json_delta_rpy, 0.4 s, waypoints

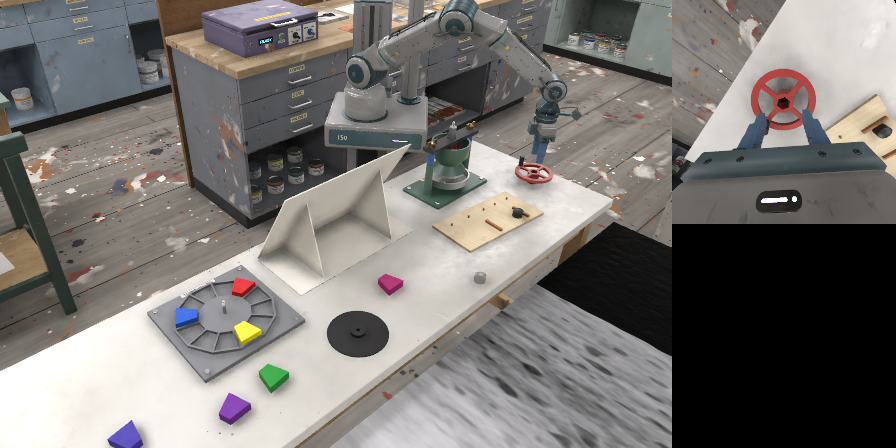R 232 574 98, 1 0 -100, 100 9 1, 52. Base. Camera 1891 158 952, -81 -12 -58, -14 99 0

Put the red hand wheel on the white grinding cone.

{"arm": {"position": {"x": -1.0, "y": 2.3, "z": -66.0}, "rotation": {"roll": 0.2, "pitch": 0.0, "yaw": -0.5}}}
